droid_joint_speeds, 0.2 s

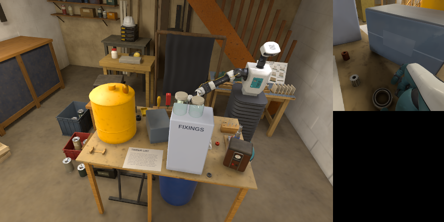R joints 27 56 61 65 -48 28, 534 -655 26, 39 38 -84, 69 -72 0, 32, tips 15 15 108, 15 80 109, 6 44 74, -10 40 66, -22 39 60. Torso joints 269. Base. Camera 1801 -569 1038, -81 -13 -57, -19 98 5

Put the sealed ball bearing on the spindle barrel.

[0.19, -0.22, -0.24, -0.15, 0.04, -0.17, 0.66, 0.000, 0.000, 0.000, 0.000, 0.000, 0.000, 0.000, 0.000, 0.000, 0.000, 0.000, 0.000, 0.000, 0.000, 0.000, 0.000, 0.000, 0.000, 0.00]
